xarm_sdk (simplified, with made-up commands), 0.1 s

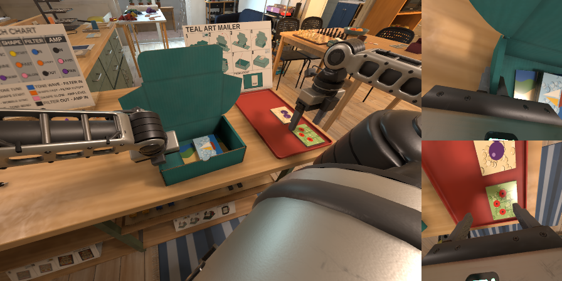R 190 -555 67, 0 1 -100, -40 -92 -1, 89. L 430 -141 25, 45 -17 -88, -36 -93 -1, 9. Base. Head -42 46. Camera 100 -54 400, 52 -46 -72, -67 -74 0
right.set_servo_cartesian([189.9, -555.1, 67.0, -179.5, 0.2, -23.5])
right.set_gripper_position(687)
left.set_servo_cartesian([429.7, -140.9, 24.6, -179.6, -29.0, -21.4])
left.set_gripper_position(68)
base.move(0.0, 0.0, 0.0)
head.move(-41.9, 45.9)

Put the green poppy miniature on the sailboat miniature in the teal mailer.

right.set_servo_cartesian([174.7, -580.9, 58.1, -180.2, -0.1, -24.0])
left.set_servo_cartesian([429.5, -140.9, 25.0, -179.8, -29.0, -21.3])
left.set_gripper_position(0)
